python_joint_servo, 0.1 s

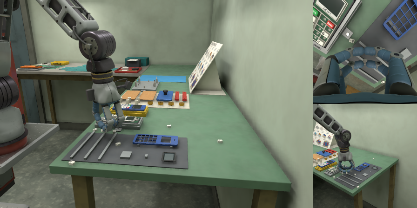R joints 8 12 123 4 42 35, 748 -51 858, 5 4 -100, 69 -73 1, 0, tips 18 -8 130, 18 6 130, -18 10 131, -18 -10 131. Torso joints 263. Base. Camera 964 -663 1141, -11 95 -31, 99 12 0
arm.servo_j([0.147, 0.214, 2.151, 0.075, 0.730, 0.610])
arm.gripper.move(0.000)
arm.move_thumb(0.018, -0.008, 0.130)
arm.move_index(0.018, 0.006, 0.130)
arm.move_middle(-0.018, 0.010, 0.131)
arm.move_ring(-0.018, -0.010, 0.131)
torso.move(0.263)
base.move(0.000, 0.000, 0.000)

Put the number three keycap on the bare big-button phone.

arm.servo_j([0.148, 0.194, 2.153, 0.149, 0.773, 0.140])
arm.move_thumb(0.018, -0.007, 0.130)
arm.move_index(0.018, 0.004, 0.129)
arm.move_middle(-0.018, 0.006, 0.129)
arm.move_ring(-0.018, -0.006, 0.129)
